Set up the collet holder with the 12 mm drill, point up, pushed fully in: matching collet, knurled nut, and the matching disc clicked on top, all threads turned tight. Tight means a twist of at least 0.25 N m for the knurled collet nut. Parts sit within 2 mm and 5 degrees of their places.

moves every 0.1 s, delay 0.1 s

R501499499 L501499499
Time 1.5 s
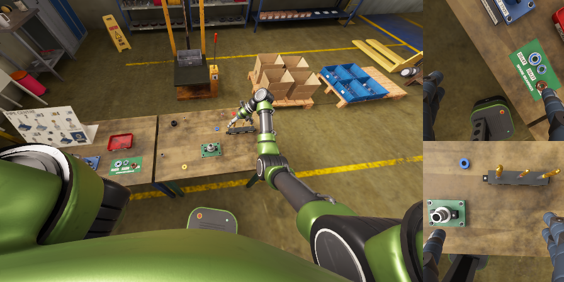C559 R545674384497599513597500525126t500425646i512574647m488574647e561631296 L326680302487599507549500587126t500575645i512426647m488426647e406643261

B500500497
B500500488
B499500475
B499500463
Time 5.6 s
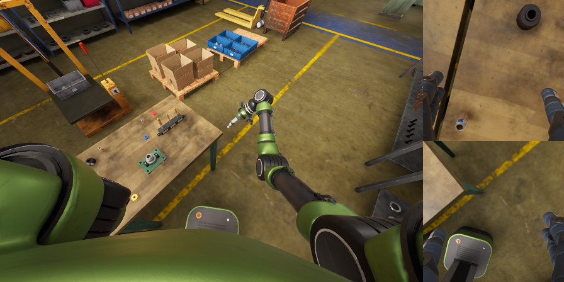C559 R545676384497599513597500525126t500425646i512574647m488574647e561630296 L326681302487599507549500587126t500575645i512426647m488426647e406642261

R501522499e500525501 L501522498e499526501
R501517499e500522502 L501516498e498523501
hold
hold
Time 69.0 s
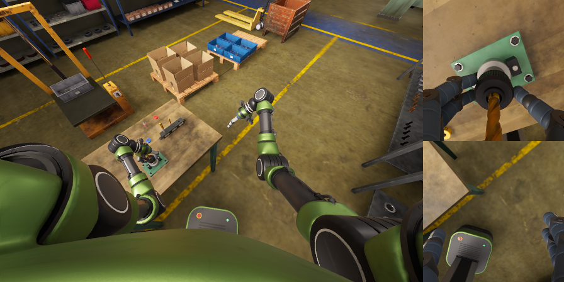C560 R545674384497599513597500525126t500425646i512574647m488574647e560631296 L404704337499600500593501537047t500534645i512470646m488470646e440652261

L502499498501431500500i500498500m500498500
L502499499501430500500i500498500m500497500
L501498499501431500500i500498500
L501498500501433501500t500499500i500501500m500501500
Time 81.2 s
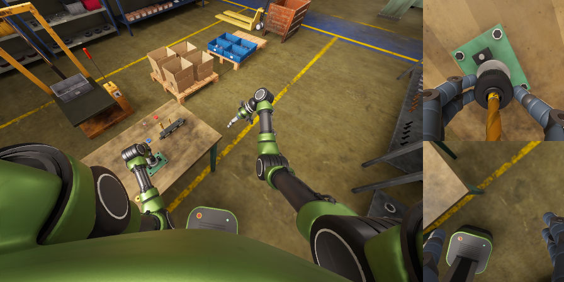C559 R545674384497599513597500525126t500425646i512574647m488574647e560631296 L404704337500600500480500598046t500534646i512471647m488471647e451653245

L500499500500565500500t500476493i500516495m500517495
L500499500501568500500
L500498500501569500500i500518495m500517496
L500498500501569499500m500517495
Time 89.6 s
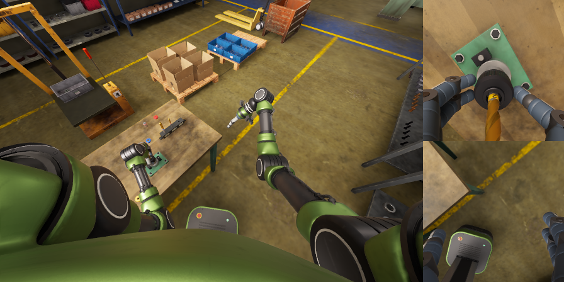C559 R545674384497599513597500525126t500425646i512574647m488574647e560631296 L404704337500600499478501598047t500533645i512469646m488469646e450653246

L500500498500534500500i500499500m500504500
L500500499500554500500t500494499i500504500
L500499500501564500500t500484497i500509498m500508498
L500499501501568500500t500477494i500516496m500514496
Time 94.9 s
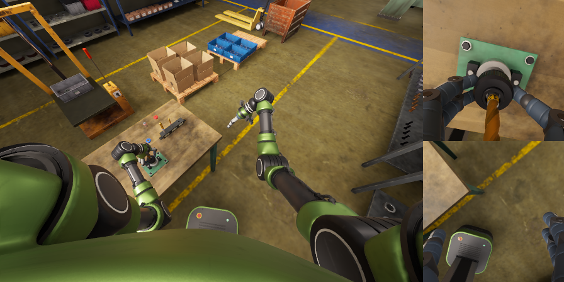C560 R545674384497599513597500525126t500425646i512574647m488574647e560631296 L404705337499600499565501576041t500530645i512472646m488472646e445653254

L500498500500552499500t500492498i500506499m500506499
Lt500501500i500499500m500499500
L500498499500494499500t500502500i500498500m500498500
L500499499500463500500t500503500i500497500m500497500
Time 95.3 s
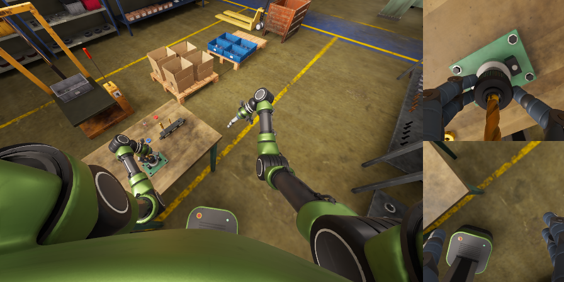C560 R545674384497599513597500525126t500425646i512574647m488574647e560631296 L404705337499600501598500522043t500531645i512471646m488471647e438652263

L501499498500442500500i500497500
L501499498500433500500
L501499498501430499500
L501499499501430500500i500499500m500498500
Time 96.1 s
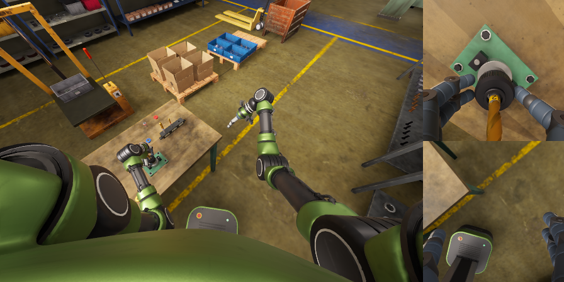C559 R545674384497599513597500525126t500425646i512574647m488574647e560631296 L404705337500600498498502600050t500535645i512467646m488467647e450653247

L501499500501506500500m500505500
L500500499500535500500t500499500i500501500m500501500
L500500499500555500500t500491498i500505499m500506499
L500499500501564500500t500483496i500511497m500511497
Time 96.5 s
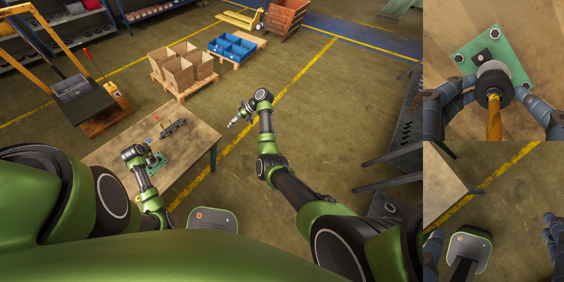C559 R545674385497599513597500525126t500425646i512574647m488574647e560631296 L404705337500600499490501600047t500535646i512471646m488472647e450653246

L500499501501567499500t500478493i500516495m500516495
L500498500501568499500t500480494
L500498500501569499500t500479494i500518495m500517495
L500497500501569499500t500481495i500517496
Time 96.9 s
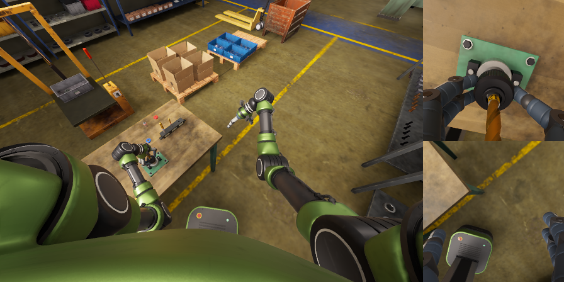C559 R545674384497599513597500525126t500425646i512574647m488574647e560631296 L404705337499600499562501578041t500531644i512472646m488473646e445653254

L500497500500555499500t500491498i500508498m500508498
L501498500500534499500t500501500i500499500m500499500
L501498500500501500500t500502500i500498500m500498500
L501498500500469500500t500503500i500497500m500497500
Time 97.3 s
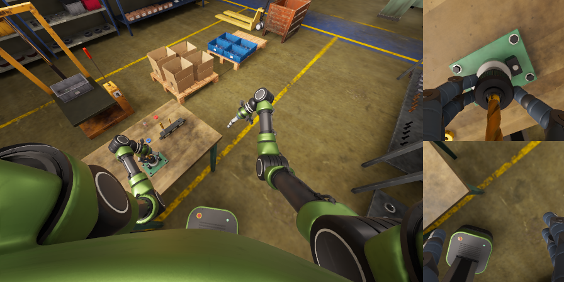C560 R545674384497599513597500525126t500425646i512574647m488574647e560631296 L404705337500600500597500523043t500532645i512472646m488472646e439652263

L501498499500445500500
L501499498500434500500
L501499498501431500500t500499500
L501499499501430500500t500499500i500498500m500497500
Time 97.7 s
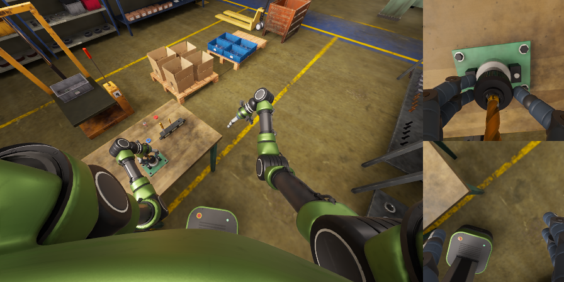C560 R545674384497599513597500525126t500425646i512574647m488574647e560631296 L404705337499600499575501566048t500535645i512469646m488469646e443653257

L501499499501430500500t500500501
L501499500501432501500i500498500
L501499500502446501500i500504501m500505501
L501498501502468501500m500505500
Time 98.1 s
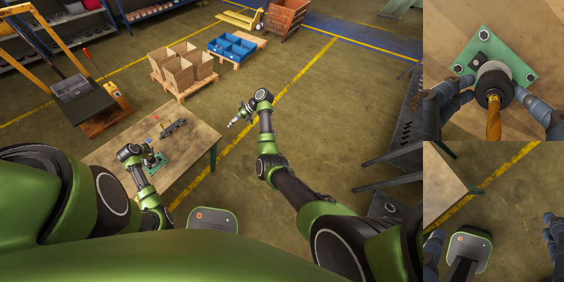C559 R545674384497599513597500525126t500425646i512574647m488574647e560631296 L404705337500600498502502600050t500535645i512467646m488467646e450653247

L500499500501499500500
L500499499500529500500i500501500m500501500
L500500499500551500500t500493499i500505499m500505499
L500499500501563500500t500485496i500511497m500511497
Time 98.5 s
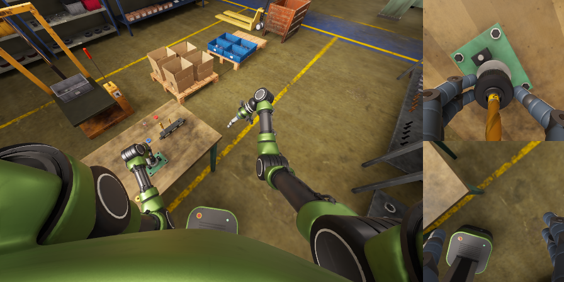C559 R545674384497599513597500525126t500425646i512574647m488574647e560631296 L404705337500600499487501599047t500535646i512470647m488471647e450653246

L500499500501567500500t500478493i500516495m500516495
L500498500501568500500t500479494m500516496
L500498500501569499500t500479494i500517495m500517495
L500498500500569499500
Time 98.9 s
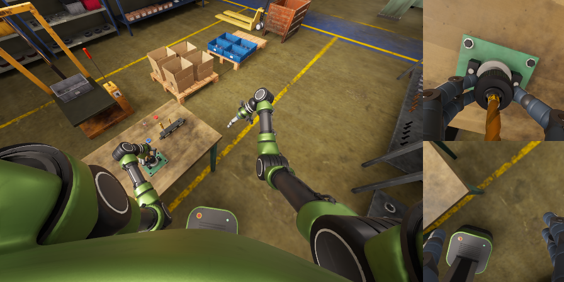C560 R545674384497599513597500525126t500425646i512574647m488574647e560631296 L404705337499600499559501580041t500531644i512472646m488473646e446653253

L500498500500558499500
L500497500500537499500
hold
hold
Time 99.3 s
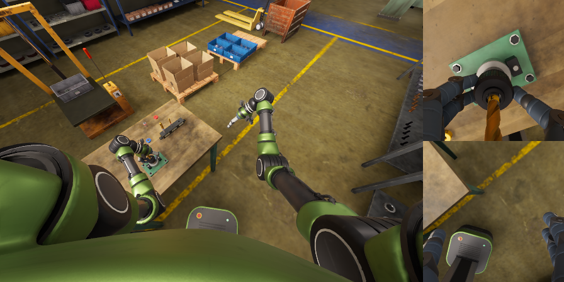C560 R545674384497599513597500525126t500425646i512574647m488574647e560631296 L404705337500600500597500524041t500531644i512472646m488473646e439652263

hold
L501498500
Lt500484496i500514497m500514497
L501498500500501500500t500494499i500505499m500505499
L501498500500499500500t500501500i500499500m500499500
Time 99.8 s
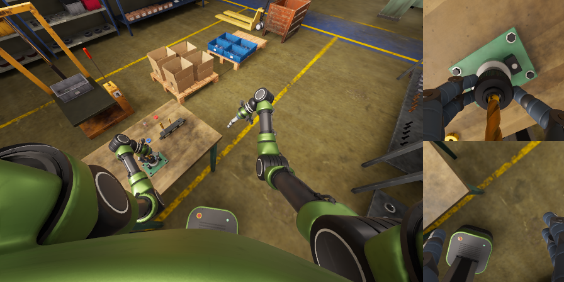C559 R545674384497599513597500525126t500425646i512574647m488574647e560631296 L404705337500600500598500519041t500531644i512472646m488473646e438652264

L500498500500483500500t500502500i500498500m500498500
L500498500500463500500t500503500i500497500m500497500
L500499499500448500500
L501499498501441500500
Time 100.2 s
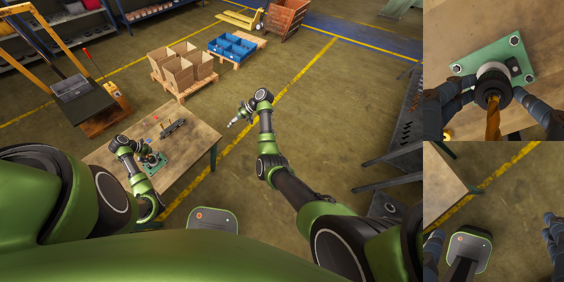C560 R545674384497599513597500525126t500425646i512574647m488574647e560631296 L404705337500600500594500535047t500533645i512470646m488470646e439652262

L501499498501440500500t500499500
L502499498501439500500t500499500i500498500m500498500
L501499499501440501500t500500501
L501499499501442501500t500498501i500503500m500503500
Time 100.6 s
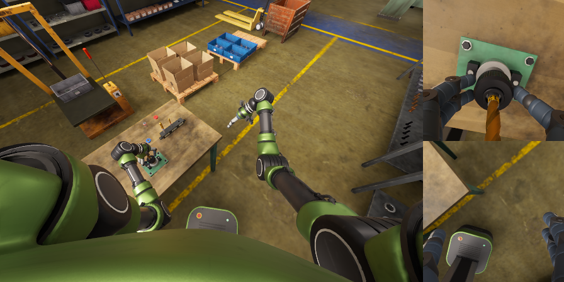C559 R545674384497599513597500525126t500425646i512574647m488574647e560631296 L404705337500600499548500588049t500534645i512468646m488468646e446653252

L501499500501459501500t500496500i500505500m500505500
L501499500501481500500t500495500
L500499499501513500500t500501500i500505500m500505500
L500499499500541500500t500496499i500503499m500503499
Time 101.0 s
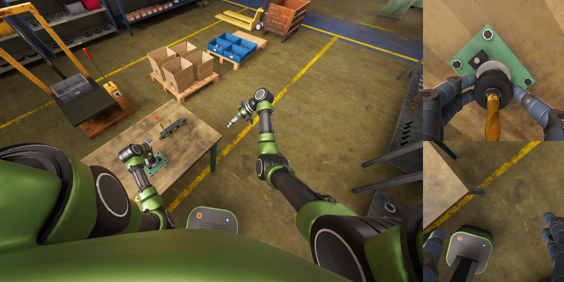C559 R545674384497599513597500525126t500425646i512574647m488574647e560631296 L404705337500600500498500600045t500532645i512470647m488470646e450653246

L500499499500558500500t500491498i500506499m500506499
L500499500500565500500t500484496i500508498m500508498
L500499500501567499500
L500499500501565499500i500510498m500509498
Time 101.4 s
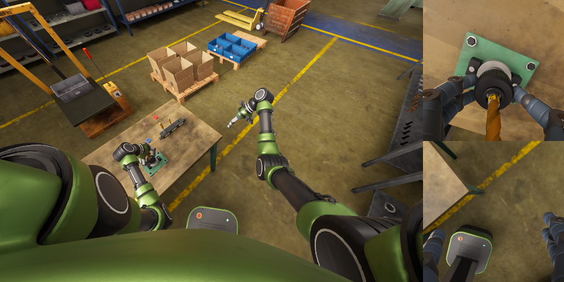C559 R545674384497599513597500525126t500425646i512574647m488574647e560631296 L404705337499600499551501586043t500532645i512471646m488472646e446653252

L500498499500548499500
L501498499500527499500t500487497m500510498
hold
hold
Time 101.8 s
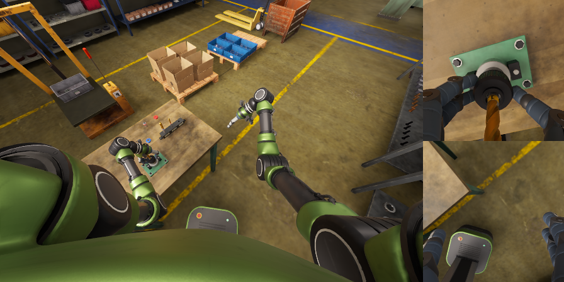C560 R545674384497599513597500525126t500425646i512574647m488574647e560631296 L404705337500600500591500542042t500531645i512471646m488471646e440652260

hold
hold
L500499499500502500500t500484496i500513497m500513497
L500499499500504500500t500474491i500521494m500521494
L500499499500508500500t500469488i500525492m500525492
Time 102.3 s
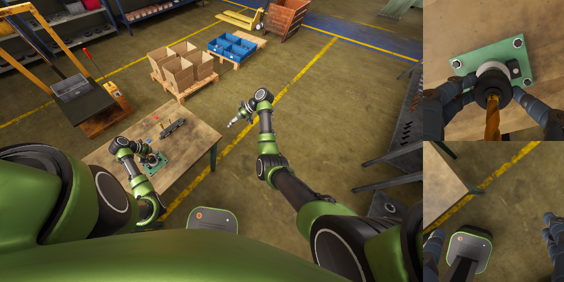C560 R545674384497599513597500525126t500425646i512574647m488574647e560631296 L404705337500600500592500540042t500530645i512471647m488471646e440652261

L500499499500511500500t500469488
L500498499500513500500
L500498499500513500500
L500498500501511500500t500470489m500523492
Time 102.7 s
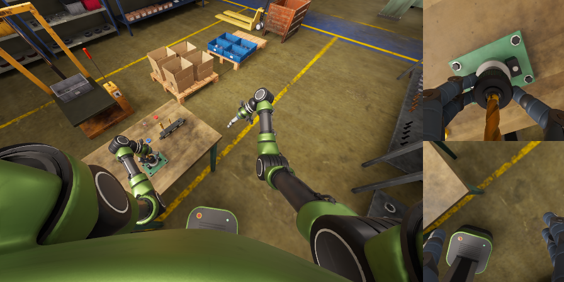C559 R545674384497599513597500525126t500425646i512574647m488574647e560631296 L404705337500600500595500531041t500530645i512472646m488473646e439652262

L500499501501509500500
Lt500471490m500521493
hold
hold
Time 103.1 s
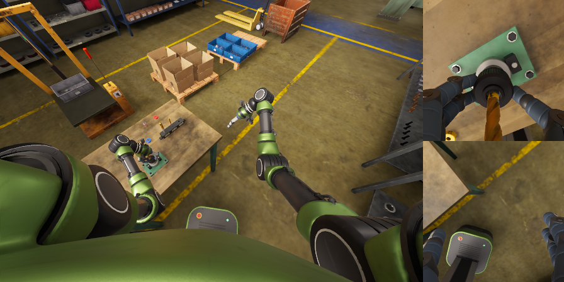C559 R545674385497599513597500525126t500425646i512574647m488574647e560631296 L404705337500600500598500522040t500530645i512471647m488474646e438652264

Lt500478494i500519495m500515496
L499498502t500493499i500507499m500505499
Lt500501500i500499500m500499500
Lt500502500i500498500m500498500
Lt500503500i500497500m500497500
Lt500503500i500496500m500497500
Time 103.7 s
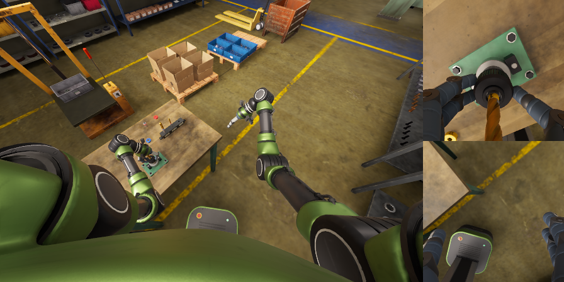C559 R545674385497599513597500525126t500425646i512574647m488574647e560631296 L404705337500600500598500521045t500532645i512469647m488471647e438652264

Lt500506500i500494500m500492500
Lm500492500
Lt500503501m500495500
hold
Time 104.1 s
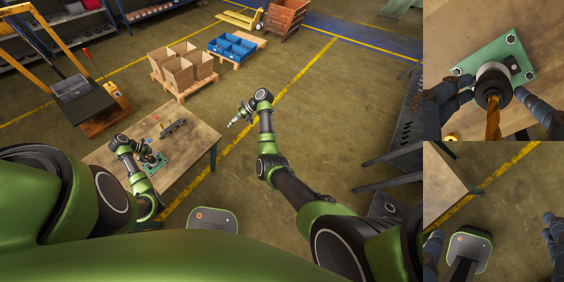C560 R545674384497599513597500525126t500425646i512574647m488574647e560631296 L404705337500600500598500520056t500537645i512464647m488465647e438652264

L501499499
L501497499
L501494499
L501489499
L501485497t500496500i500504500m500504500
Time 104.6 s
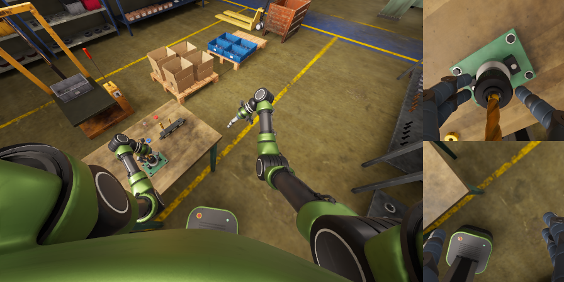C560 R545674384497599513597500525126t500425646i512574647m488574647e560631296 L404704337500600500598500520058t500538646i512463647m488463647e438652264

L500484491500497500500t500495500i500505500m500505500
L500488481500493500500t500495500i500505500m500505500
L498494469500489500500t500496499m500502500
L495500459500486500500t500488497i500509498m500509498
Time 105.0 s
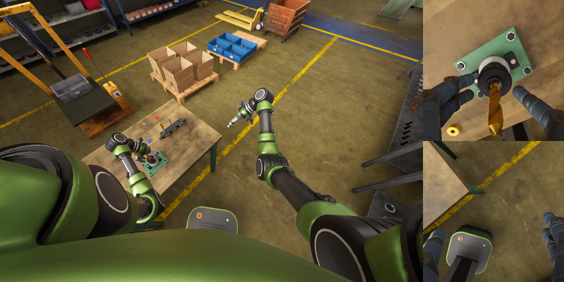C560 R545674384497599513597500525126t500425646i512574647m488574647e560631296 L404699335500600501597500523050t500534646i512467647m488467647e439652262

L491506451500482500500t500495499i500503499m500503499
L488510445499480500500t500501500i500501500m500501500
L486514441499478500500i500497501
L484516439499477500500t500504501
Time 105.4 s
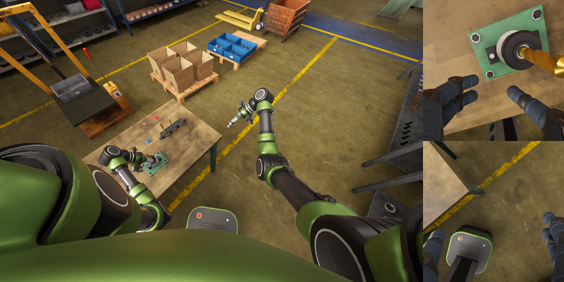C559 R545674384497599513597500525126t500425646i512574647m488574647e560631296 L401701320500600501591500542039t500528645i512472646m488471646e446653252

L484518439500476501500
L483518440500477501500
L484518444499478501500
L485517449499480501500
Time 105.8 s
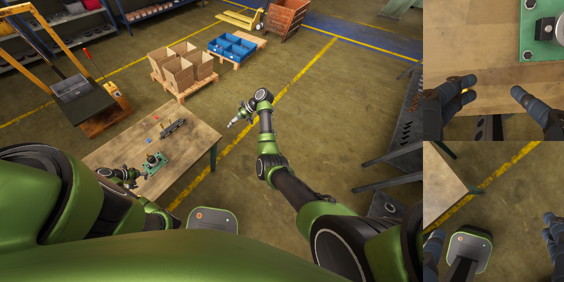C559 R545674384497599513597500525126t500425646i512574647m488574647e560631296 L395707299500600501576499565045t500532645i512470647m488470646e457653245

L488514457499483501500
L491512465499487501500
L494507478499492501500
hold
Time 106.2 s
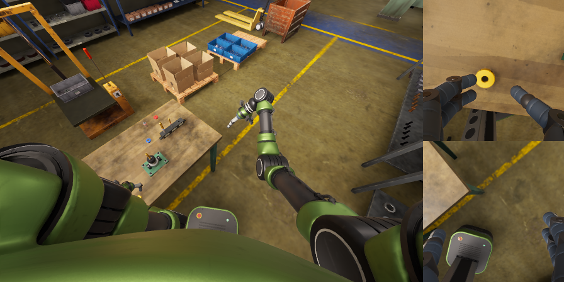C559 R545674385497599513597500525126t500425646i512574647m488574647e560631296 L391712284500600500560500580045t500532645i512470647m488470646e463652246

hold
hold
hold
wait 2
L500500499
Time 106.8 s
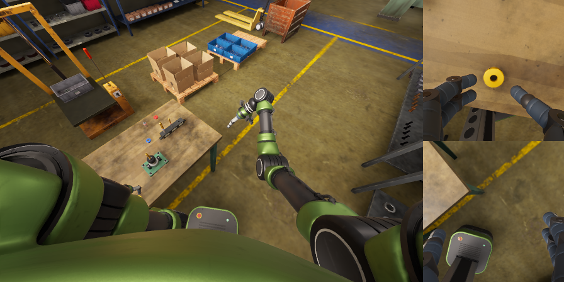C559 R545674385497599513597500525126t500425646i512574647m488574647e560631296 L390713281499600499558501582045t500532645i512470647m488470646e464652247

L499500499
hold
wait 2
L501504499
L502509500
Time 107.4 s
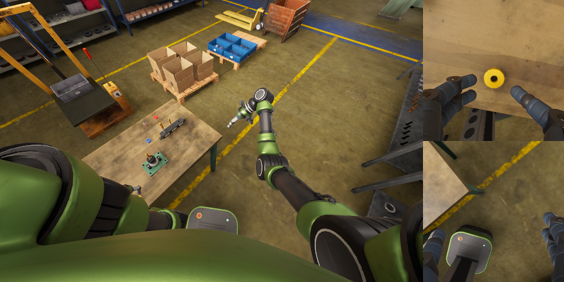C559 R545674385497599513597500525126t500425646i512574647m488574647e560631296 L390713281499600499558501582045t500532645i512470647m488470646e464652247

L502515500500499499500
L502519500
L501520499
L501519499
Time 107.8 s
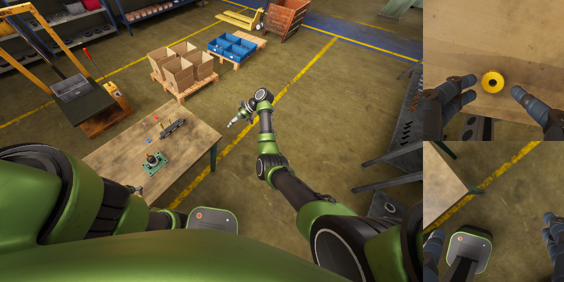C559 R545674385497599513597500525126t500425646i512574647m488574647e560631296 L390719281500600499557501582045t500532645i512470647m488470646e463652247

L500513499
L500508499
hold
Lt500496500i500504500m500504500
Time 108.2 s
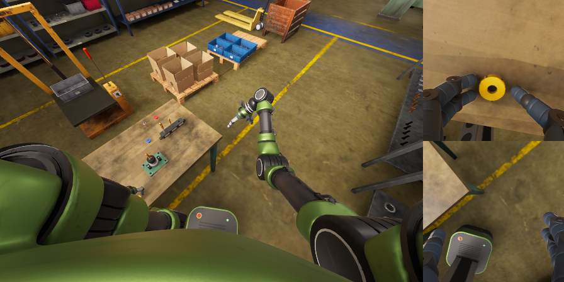C559 R545674385497599513597500525126t500425646i512574647m488574647e560631296 L390723281500600499557500582045t500532645i512470647m488470646e463652247

L500502499t500495500i500505500
Lm500504500
Lt500495500i500505500m500504500
Lt500495500i500505500m500504500
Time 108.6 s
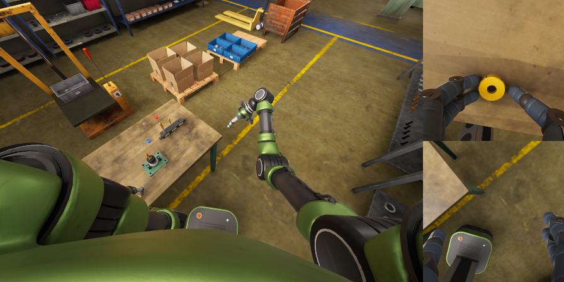C559 R545674385497599513597500525126t500425646i512574647m488574647e560631296 L390723281500600500557500582038t500529645i512473647m488474646e462652247

Lt500495500i500505500m500504500
Lt500495500i500505500m500504500
Lt500495500i500505500m500504500
Lt500499500i500505500m500504500
Lt500498500i500501500m500501500
